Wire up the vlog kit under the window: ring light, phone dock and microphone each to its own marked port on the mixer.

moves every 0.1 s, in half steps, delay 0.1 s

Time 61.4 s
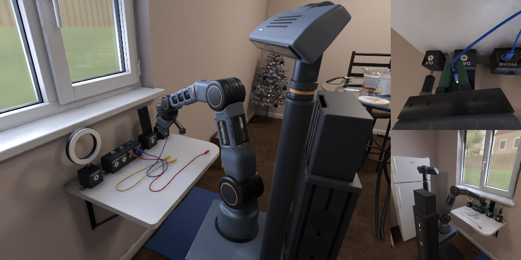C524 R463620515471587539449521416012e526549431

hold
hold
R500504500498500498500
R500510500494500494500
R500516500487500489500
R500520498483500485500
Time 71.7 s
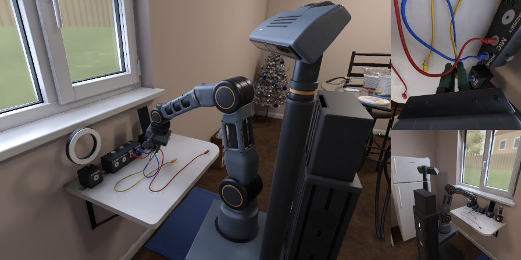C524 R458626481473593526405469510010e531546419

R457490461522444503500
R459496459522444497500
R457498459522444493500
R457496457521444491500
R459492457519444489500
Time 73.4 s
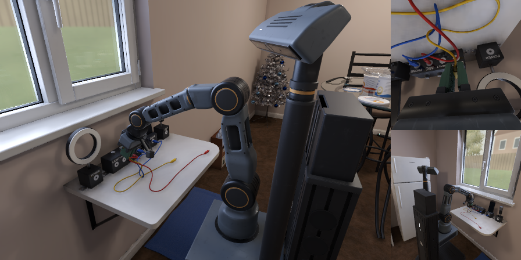C524 R434620457457588518454496411010e528546417

hold
R500506500500500496500
R500514500497500492500
R498526502493500486500
R498534502493500480500
R498542502490500475500
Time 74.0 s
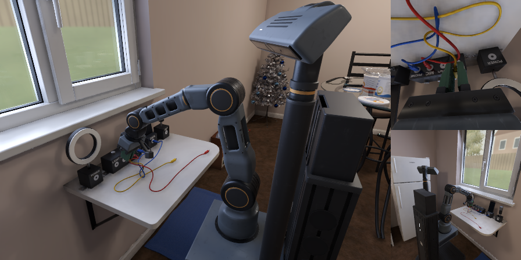C524 R434623458462591516454496411010e524547418

R498544502490502473500
R494542504490502477500
R488534505493500482500
R485522509497500490500
R483514509500500496500
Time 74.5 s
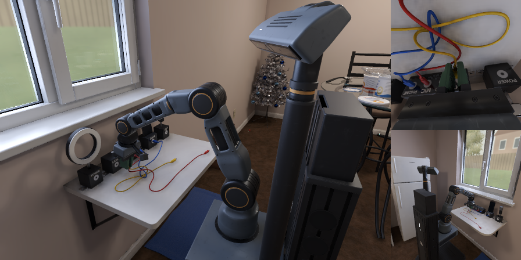C524 R431635459484598508453499412010e512552424

R485508509
R487504509
R486500507500500500500
R486500505
R488500505
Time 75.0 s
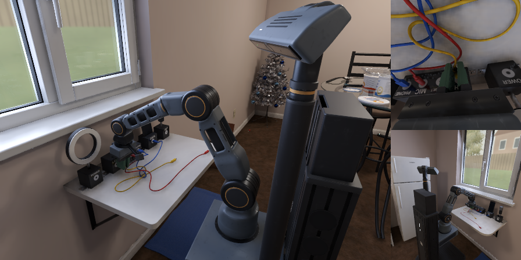C524 R427636461485599508453500412010e506555426

R489498509
R487500509
R487500509
R487500509
hold
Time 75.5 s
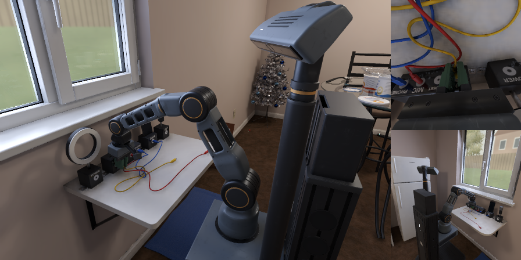C524 R425636462486599507453500412010e504556427

R492500505
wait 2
R496500504
R498500502
R502500502
R504500500
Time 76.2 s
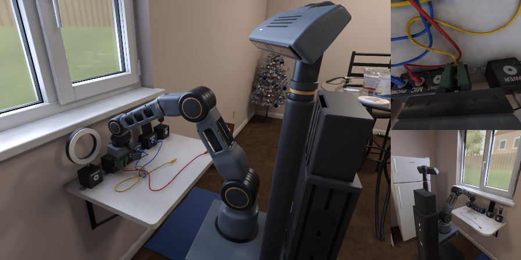C524 R425636462485599507453500412010e504556427

hold
hold
hold
R504498500500500500513
hold
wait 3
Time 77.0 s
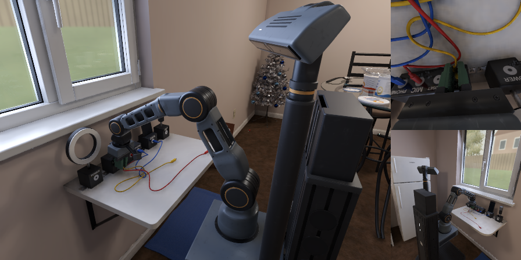C524 R425636462485599508453499412016e505556427

hold
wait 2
R502494500
R504486500
R506476500500504500500
R512470499500508504500
